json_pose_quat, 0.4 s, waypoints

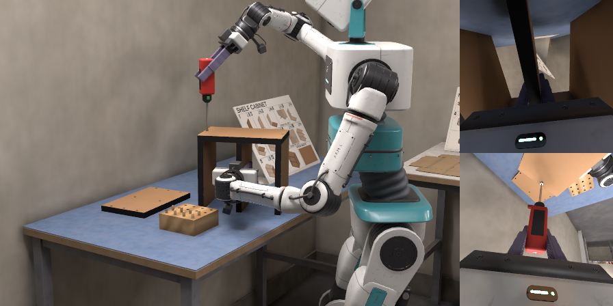R 518 -143 404, 67 22 -71, -30 95 1, 42. L 383 -146 125, -17 -99 2, 99 -17 0, 18. Base. Camera 299 1928 605, 6 -98 -21, -100 -6 0
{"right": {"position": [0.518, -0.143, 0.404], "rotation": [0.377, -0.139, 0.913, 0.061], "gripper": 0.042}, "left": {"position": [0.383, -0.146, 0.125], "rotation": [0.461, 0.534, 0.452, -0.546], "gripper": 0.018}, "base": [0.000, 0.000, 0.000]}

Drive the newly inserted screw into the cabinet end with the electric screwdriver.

{"right": {"position": [0.520, -0.143, 0.397], "rotation": [0.379, -0.125, 0.916, 0.053], "gripper": 0.032}, "left": {"position": [0.385, -0.146, 0.125], "rotation": [0.454, 0.537, 0.462, -0.541], "gripper": 0.000}}
